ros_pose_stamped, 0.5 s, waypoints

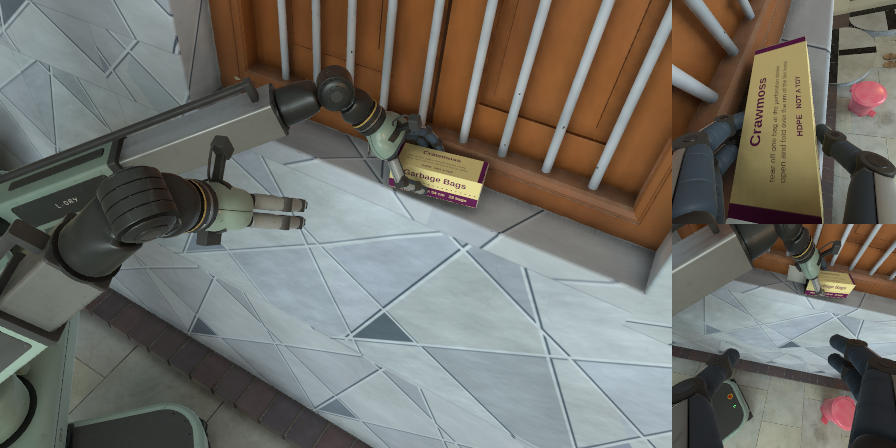R 532 -134 1417, 50 56 -66, 82 -54 16, 99, tips 0 -59 146, 12 58 146, -12 58 146. L 861 46 1275, 69 -21 -69, -55 -77 -32, 64, tips 0 42 145, 12 -42 146, -12 -36 146. Camera 504 -685 1947, 17 67 -72, 97 -23 1
right_pose: {position: {x: 0.5317, y: -0.1343, z: 1.4168}, orientation: {x: -0.785, y: -0.461, z: -0.393, w: 0.127}}
right_gripper: {position: 0.0994}
right_thumb: {thumb_x: 0.0000, thumb_y: -0.0589, thumb_z: 0.1456}
right_index: {index_x: 0.0115, index_y: 0.0576, index_z: 0.1464}
right_middle: {middle_x: -0.0115, middle_y: 0.0576, middle_z: 0.1464}
left_pose: {position: {x: 0.8608, y: 0.0456, z: 1.2747}, orientation: {x: -0.855, y: 0.337, z: -0.392, w: 0.032}}
left_gripper: {position: 0.0641}
left_thumb: {thumb_x: 0.0000, thumb_y: 0.0420, thumb_z: 0.1452}
left_index: {index_x: 0.0115, index_y: -0.0422, index_z: 0.1464}
left_middle: {middle_x: -0.0115, middle_y: -0.0361, middle_z: 0.1464}

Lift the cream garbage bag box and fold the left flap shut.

right_pose: {position: {x: 0.5315, y: -0.1342, z: 1.4168}, orientation: {x: -0.785, y: -0.461, z: -0.393, w: 0.127}}
right_gripper: {position: 0.1001}
right_thumb: {thumb_x: 0.0000, thumb_y: -0.0592, thumb_z: 0.1456}
right_index: {index_x: 0.0115, index_y: 0.0584, index_z: 0.1463}
right_middle: {middle_x: -0.0115, middle_y: 0.0584, middle_z: 0.1463}
left_pose: {position: {x: 0.7908, y: 0.0064, z: 1.3243}, orientation: {x: -0.948, y: 0.037, z: -0.315, w: -0.006}}
left_gripper: {position: 0.0492}
left_thumb: {thumb_x: 0.0000, thumb_y: 0.0262, thumb_z: 0.1432}
left_index: {index_x: 0.0115, index_y: -0.0306, index_z: 0.1454}
left_middle: {middle_x: -0.0115, middle_y: -0.0238, middle_z: 0.1449}
